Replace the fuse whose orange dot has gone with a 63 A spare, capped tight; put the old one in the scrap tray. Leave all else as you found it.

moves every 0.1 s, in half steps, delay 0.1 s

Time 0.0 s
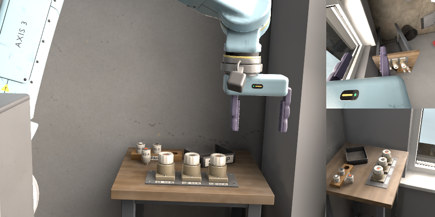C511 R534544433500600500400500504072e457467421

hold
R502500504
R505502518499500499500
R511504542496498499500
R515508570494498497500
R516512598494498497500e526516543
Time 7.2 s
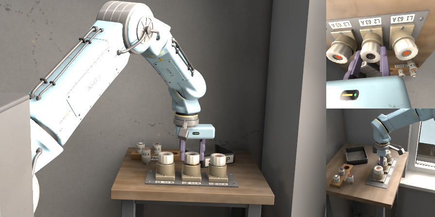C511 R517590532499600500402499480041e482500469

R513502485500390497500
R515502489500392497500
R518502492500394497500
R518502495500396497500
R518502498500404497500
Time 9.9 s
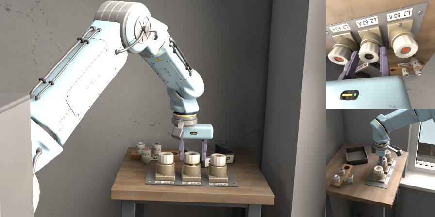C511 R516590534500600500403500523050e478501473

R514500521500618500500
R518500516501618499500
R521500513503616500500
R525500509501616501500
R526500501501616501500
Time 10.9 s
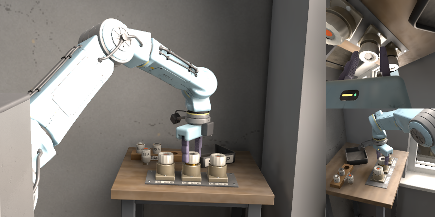C511 R526590538500600500570500572050e469511485

R507502477500616500500
R500500479501606501496
R498500482500586500500
R494500489500558500500
R493500496500526500500
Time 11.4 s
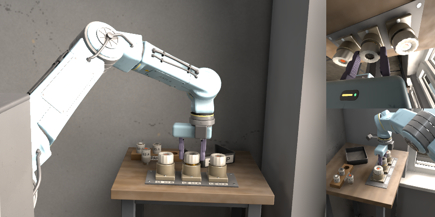C511 R528590532500600500597500475046e462513490

R496500499500508500460
R499500501500500500460
R499500501500498500490
R499500501500498500490
R499500501500500500490
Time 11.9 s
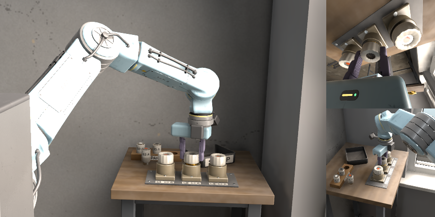C511 R527590531500600500595500468041e461513490

hold
R500500503500490500500
R500500506500468500500
R501500511500440500500
R498500517500410500500
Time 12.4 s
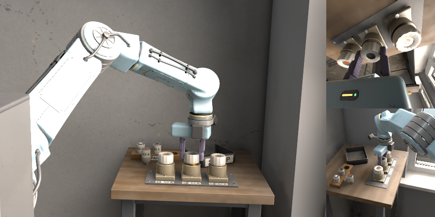C511 R527590532500600500599500483041e463512489

R495500520500388500500
R493500520499384499500
R488500519499382499500
R484500515499380499500
R482500511500382500500
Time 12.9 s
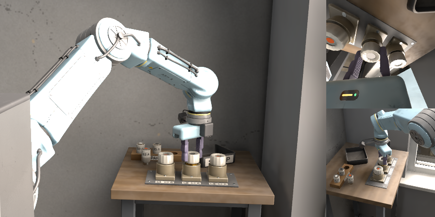C511 R526590537500600500572500569041e469510485

R481500507500384500500
R479498503499380499500
R480498498499380499500
R481498494499382499500
R482498490499382499500
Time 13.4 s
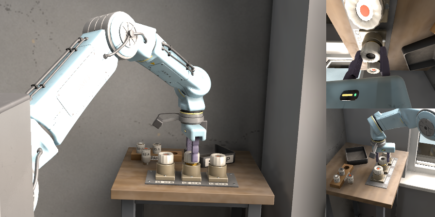C511 R520590538500600500459500591041e474504478

R486498485499382499500
R491498483499384499500
R495498482499382499500
R499500480499386499500
R503500481499386499500
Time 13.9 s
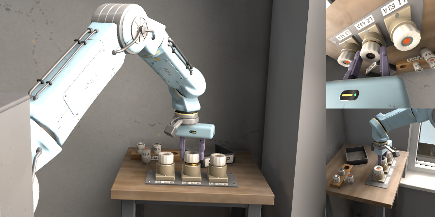C511 R517589533499600500400499506041e481500470

R508500483500388497500
R512500484500388497500
R515500486500388497500
R518500489500390497500
R519500493500396497500
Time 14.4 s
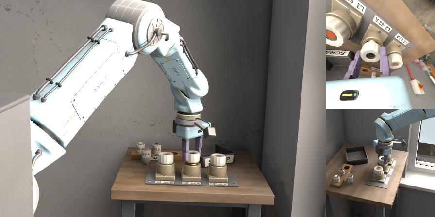C511 R519589529499600500445500416041e489500463

R520500496500396497500
R517500499500410497500
R514500502499428499510
R511500499500454500509
R507500495501480499500
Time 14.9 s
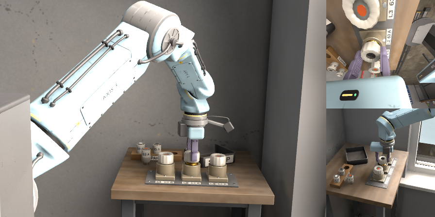C511 R523589528499600500524500403045e495502460

hold
hold
R500500500
hold
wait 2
R496500499500524500500e499498499
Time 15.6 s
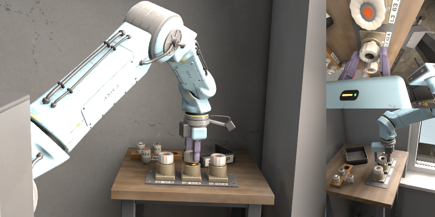C511 R524589527500600501528501404050e495502459

R490500496500552500500
R483500498500578500500
R479500503500592500500
R478500507501602501500
R481500510503606500500
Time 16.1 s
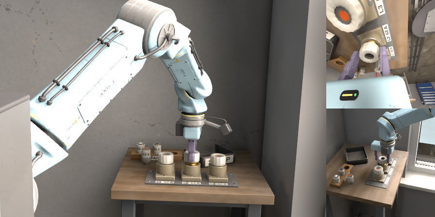C511 R520589527500600500466500406050e489499462

R484500515501608499500
R485500519500610500500
R488500522500610500500
R493500523501614501500
R497500524501612501500
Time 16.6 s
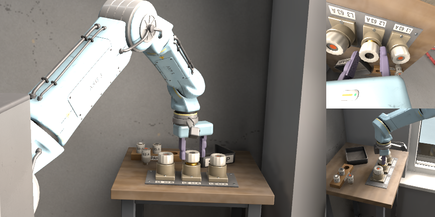C511 R516589531500600500404500470050e482498468

R505500524500616500500
R510500522500618500500
R512500519500616500500
R518500516501618501500
R521500513501618501500
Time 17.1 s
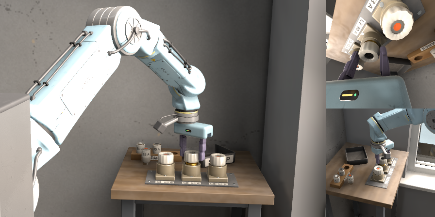C511 R518589538500600500438500578050e474504478

R525502509500618500500
R524500503500618500500
R524502497500618500500
R523500489500618500500
R521502486501620501500
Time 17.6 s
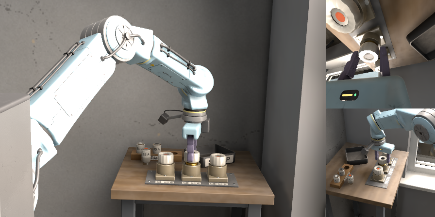C511 R525589539500600500543500591050e470510485

R516500482503616500500
R513500479500616500500
R507500477500616500500
R502500477500608500496
R496500480500586500500
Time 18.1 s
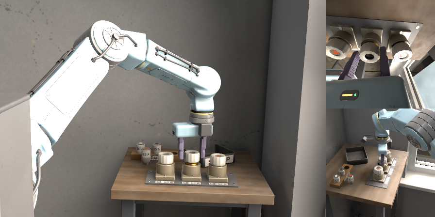C511 R528589534500600500599500513050e465512488

R494502489500558500500
R494502497500526500500
R497500500500508500460
R497500500500500500460
R497500500500498500490
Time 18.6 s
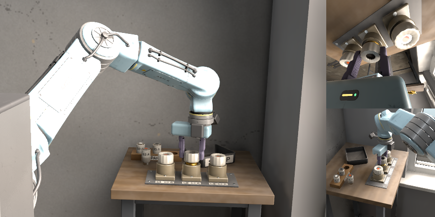C511 R527589531500600500594500467042e461513490

R497500500500498500490
R497500500500498500490
hold
R499500501500490500500
R500500506500468500500
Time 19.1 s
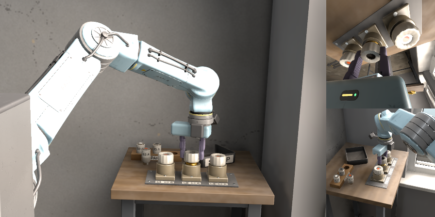C511 R527589531500600500595500468041e461512490

R499500510500440500500
R499500516500412500500
R497498519500392500500
R491498519500386500500
R488498516500384500500
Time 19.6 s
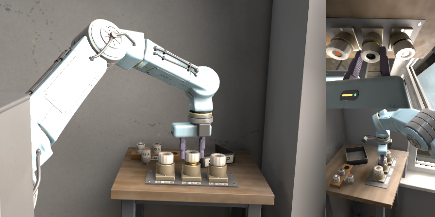C511 R527589535500600500596500529041e466511487

R485498514499384499500
R482498511499386499500
R481498507499382499500
R480498504500384500500
R482498500500384500500
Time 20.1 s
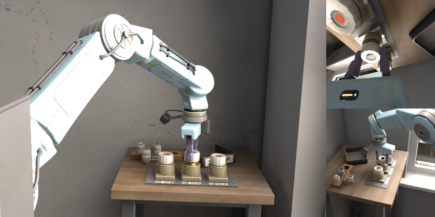C511 R522589538500600500507500600041e472506481

R483498495499386499500
R484498491499384499500
R487498488499384499500
R489498485499382499500
R493496483499386499500
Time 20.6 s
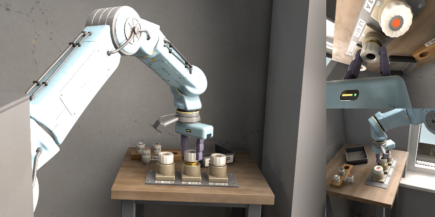C511 R518589536500600501416499554041e477501474

R498496482499384499500
R503494481499386499500
R506494481500386497500
R509494484500390497500e534496468
R512492487500390497500
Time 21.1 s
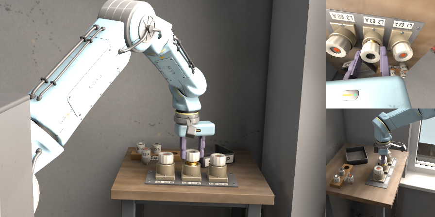C511 R517588531499600500408499462041e483499467

R515492489500392497500
R518492492500392497500
R518492495501396499500
R518492500501396499500
R519488503501398499500
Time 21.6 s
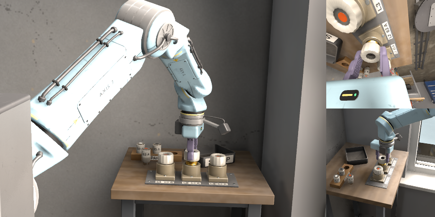C511 R521588528499600500483500401041e492500461

R516488503500412500500
R513488504500430500500
R507502504500454500500
hold
R500502500500496500500
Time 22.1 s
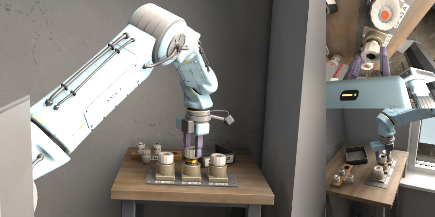C511 R525587529500600501555501416041e497504458

hold
hold
R499492499
R499478499
R500464500
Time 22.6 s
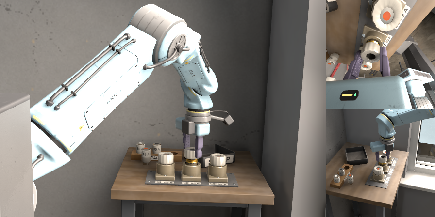C511 R525586529500600500555500417041e497503458

R499452501
R495462517
R489480539
R482504567
R474518592
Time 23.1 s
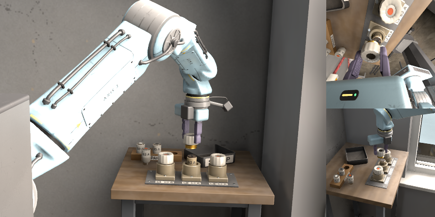C511 R524577533500600501555501417041e494502460

R474540592
R481562572
R490574544
R495574520
R499560504
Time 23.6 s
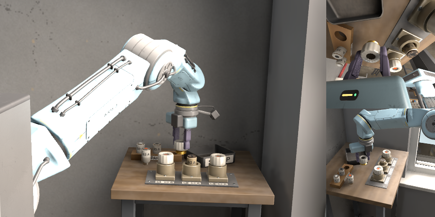C511 R518592553500600500555500417041e492521479

R500542500
R501522499
R501510499500500500511
hold
R500504500
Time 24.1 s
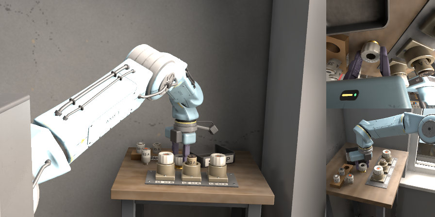C511 R518600553500600500555500416041e493524479

hold
hold
hold
hold
hold
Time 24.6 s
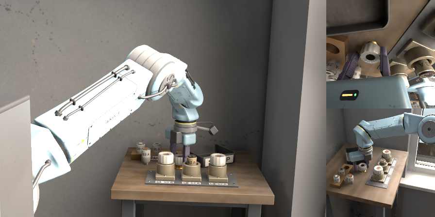C511 R518600553500600500555500416052e493524479

R503498497
R504494493
R504478493
R501458496
R502438491504500496500
R505428483507502490484e494442465
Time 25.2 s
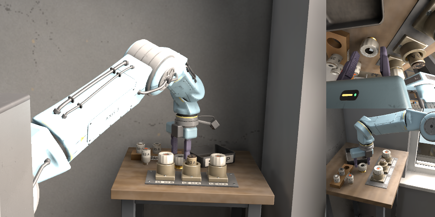C511 R519592551501600501555500417052e492518476

R511434464512504481500
R516452450517506472500
R517474440521508465500
R517490437522508461500
R515504441521506465500
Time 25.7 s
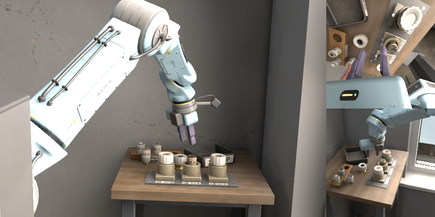C511 R523581538529594516550500413036e486495460

R513514450518504471500
R510530466512504481500
R503542484507502490500
R501540496
R500528500
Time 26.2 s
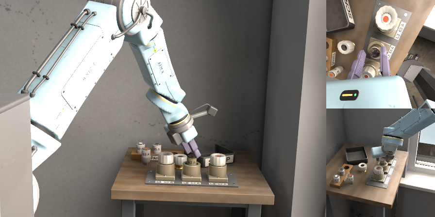C511 R525588530544587524548501412036e479490459

R499514504
R497508506500500500464
hold
hold
hold
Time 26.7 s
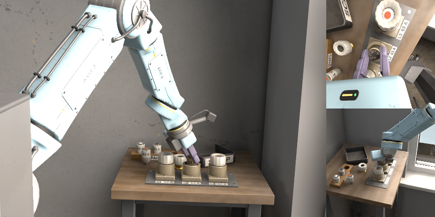C511 R525591531544587524548501412026e479492462

hold
hold
hold
hold
R500488500
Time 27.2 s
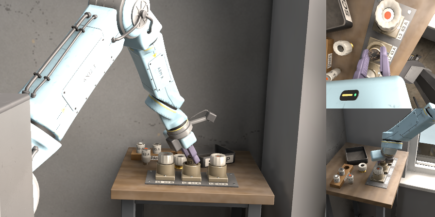C511 R525591531544587524548501412026e479492462

R500474500
R499452499
R501434501
R503430508
R510442522
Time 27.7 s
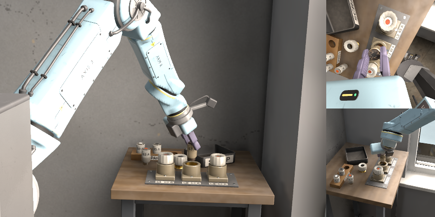C511 R525578531544586525548501412026e478487456

R519464547499498499500
R531484571499496499500
R537496587500494500500
R539498594500494500500
R537504590500494500500
